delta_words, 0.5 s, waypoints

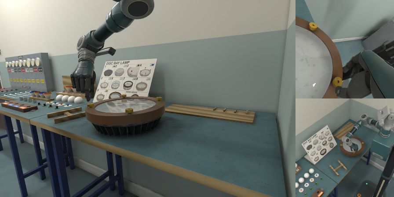R -228 118 652, 0 100 0, 5 0 -100, 22, tips 15 21 125, 15 73 126, 7 43 74, -10 41 66, -21 39 59. Base. Camera 249, -1 21 98, 100 5 0

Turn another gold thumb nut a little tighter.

R left 4 up 6 away 2 ccw 34 open 1t500500500i500500500m500500499r500500500l499501500 B500500500
